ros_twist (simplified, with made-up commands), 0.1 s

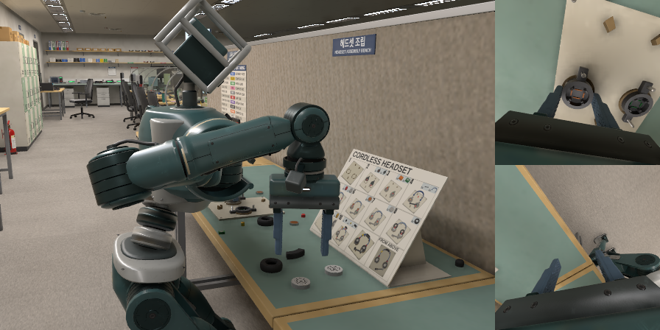R 118 -500 226, 0 0 -100, -94 35 1, 66. L 283 481 36, 0 -1 -100, 2 -100 1, 55. Base. Camera -191 -1155 517, 30 93 -21, 95 -31 0

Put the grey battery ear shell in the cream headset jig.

right_twist: {linear: {x: 0.000, y: 0.000, z: 0.000}, angular: {x: 0.00, y: 0.00, z: 0.00}}
right_gripper: {position: 0.066}
left_twist: {linear: {x: 0.001, y: -0.006, z: -0.016}, angular: {x: 0.00, y: 0.00, z: 0.00}}
left_gripper: {position: 0.045}
cmd_vel: {linear: {x: 0.000, y: 0.000}, angular: {z: 0.00}}
